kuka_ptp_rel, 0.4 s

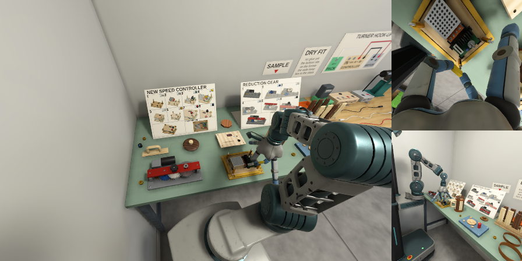R joints 94 -60 -8 136 0 52 67, 255 -302 90, 0 0 -100, -18 -98 0, 25, tips 0 -21 158, 117 0 145, 0 23 158, -117 0 145. Torso joints 574. Base. Camera 15 133 698, 65 -26 -71, -37 -93 0

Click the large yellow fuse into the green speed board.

PTP_REL {A1 -0.41, A2 0.19, A3 0.37, A4 -0.34, A5 0.00, A6 -0.03, A7 0.22}
GRIP(10.0)
